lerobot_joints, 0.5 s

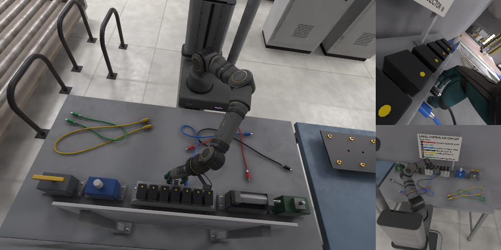R joints -39 68 -66 72 25 58 80, 600 -71 55, 12 0 -99, 4 -100 0, 28, tips 13 19 104, 20 60 105, 5 60 105. Torso joints 538. Base. Camera 804 -96 825, -52 6 -85, -7 99 11
{"j1.pos": -39.4, "j2.pos": 67.5, "j3.pos": -66.3, "j4.pos": 72.3, "j5.pos": 24.9, "j6.pos": 57.5, "j7.pos": 79.9, "grip.pos": 35, "thumb_x.pos": 12.6, "thumb_y.pos": 18.8, "thumb_z.pos": 104.1, "index_x.pos": 20.2, "index_y.pos": 59.7, "index_z.pos": 105.2, "middle_x.pos": 4.9, "middle_y.pos": 59.8, "middle_z.pos": 104.6, "t1.pos": 538.3, "forward.pos": 0.0, "left.pos": 0.0, "turn_left.pos": 0.0}

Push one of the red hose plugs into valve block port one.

{"j1.pos": -44.5, "j2.pos": 63.7, "j3.pos": -68.0, "j4.pos": 81.2, "j5.pos": 23.9, "j6.pos": 54.7, "j7.pos": 78.4, "grip.pos": 36, "thumb_x.pos": 12.7, "thumb_y.pos": 18.5, "thumb_z.pos": 104.1, "index_x.pos": 20.4, "index_y.pos": 60.2, "index_z.pos": 104.5, "middle_x.pos": 4.9, "middle_y.pos": 59.8, "middle_z.pos": 104.6, "t1.pos": 538.3, "forward.pos": 0.1, "left.pos": -0.1, "turn_left.pos": 0.0}
